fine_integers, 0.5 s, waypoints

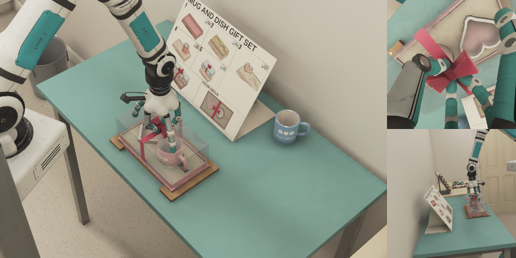R 460 -193 130, -1 0 -100, 91 -40 -1, 20, tips 0 -18 146, 89 -29 145, 11 15 146, -10 14 146, -90 -29 145. Base. Camera -552 -773 1402, 61 29 -74, 44 -90 1
46025,-19273,13017,-26304,-17122,173,1955,0,-1752,14628,8904,-2895,14483,1080,1470,14578,-1047,1409,14633,-8962,-2938,14460,0,0,0

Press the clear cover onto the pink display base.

46022,-19516,11962,-26320,-17116,131,499,0,-152,13727,8984,-2912,14467,578,368,13975,-542,110,13933,-8862,-2938,14560,13,16,1
